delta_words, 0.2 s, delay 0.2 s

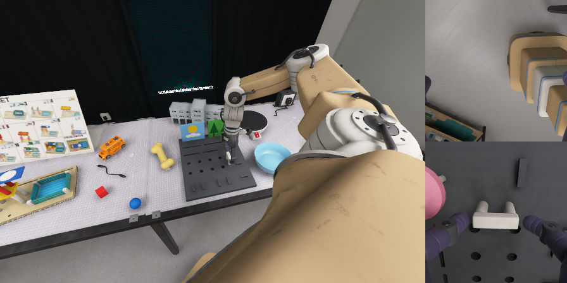R 75 562 475, 0 100 0, 22 0 -98, 53, tips 0 -35 146, 0 34 146. L -523 240 -107, 0 100 0, 64 0 77, 126, tips 0 75 146, 0 -74 147. Base. Head -50 45. Camera 1375, 0 71 71, 100 0 0

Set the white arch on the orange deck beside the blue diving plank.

R right 0 tipaway 0 close 26t500510500i500491500 L right 0 tipaway 0 E501500
